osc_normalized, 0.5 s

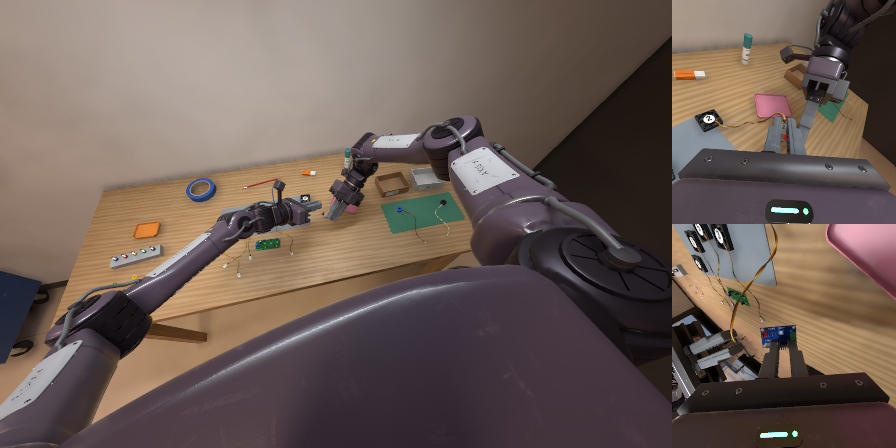R 514 -195 92, -27 69 -68, -24 -73 -65, 14. L 553 -153 134, 23 -85 -46, -86 -41 31, 8. Camera 119 -29 756, 47 -21 -86, -41 -91 0

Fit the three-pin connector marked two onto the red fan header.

[0.047, 0.003, 0.002, 0.165, -0.162, 0.151, 0.99, 0.007, -0.116, -0.083, -0.161, -0.015, -0.147, 1.00]
